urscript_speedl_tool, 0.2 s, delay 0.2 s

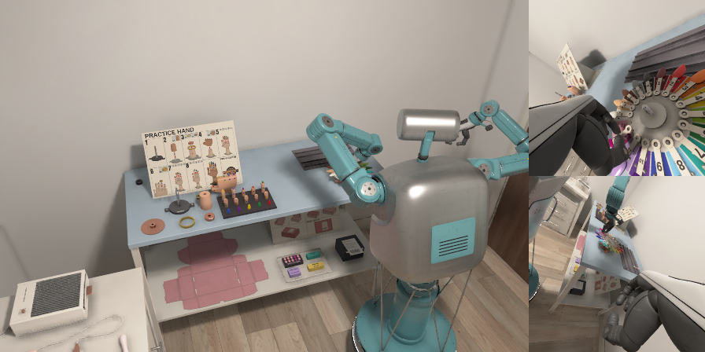R 849 1055 1697, 0 100 0, -96 0 29, 8, tips 18 31 106, 18 64 108, 7 43 74. L 347 1155 1609, 0 100 -2, 95 0 -32, 0, tips 17 -34 107, 19 -53 108, 7 -44 69. Base. Camera 1221, -1 58 81, 100 2 0

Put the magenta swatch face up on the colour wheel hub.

speedl(in_tool([0.000, 0.000, 0.000, 0.00, 0.00, 0.00]), a=5) # right
rq_move(235) # right
set_thumb([0.000, 0.000, 0.000]) # right
set_index([0.000, 0.000, 0.000]) # right
set_middle([0.000, 0.000, 0.000]) # right
speedl(in_tool([0.004, 0.003, 0.008, 0.03, 0.03, -0.05]), a=5) # left
rq_move(254) # left
set_thumb([0.000, 0.000, 0.000]) # left
set_index([0.000, 0.000, 0.000]) # left
set_middle([0.000, 0.000, 0.000]) # left
set_base([0.000, 0.000, 0.00])
